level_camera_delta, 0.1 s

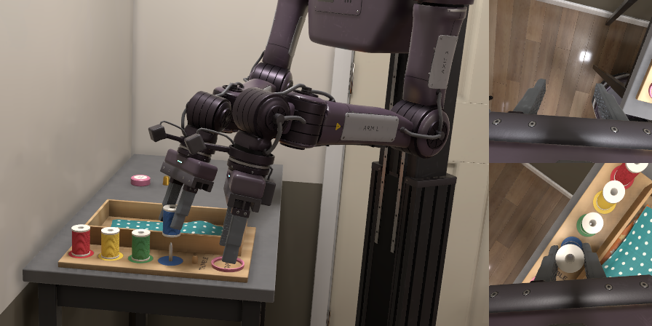R -111 427 1180, -28 94 -20, -59 0 81, 33. L -2 385 959, -18 98 -9, -7 8 99, 70. Base. Camera 522, 1 26 97, 100 -6 0

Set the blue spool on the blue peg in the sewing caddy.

R500503501500500500492 L500500500 B500500500
